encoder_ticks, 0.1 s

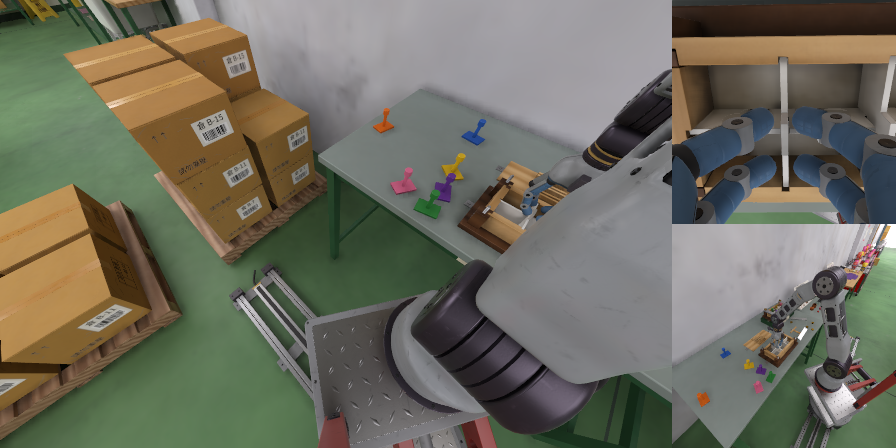R joints 60 19 125 1 35 85, 511 -369 91, 1 0 -100, -82 -57 -1, 11, tips 19 -14 146, 18 14 146, -18 14 147, -18 -14 146. Torso joints 381. Base. Camera 292 175 519, 54 -12 -83, -21 -98 0
2727,2269,3475,2060,2446,3015,11,19,-14,146,18,14,146,-18,14,147,-18,-14,146,381,0,0,2048

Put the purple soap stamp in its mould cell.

2727,2266,3473,2060,2452,3015,12,19,-14,146,18,14,146,-18,14,147,-18,-14,146,381,0,0,2048
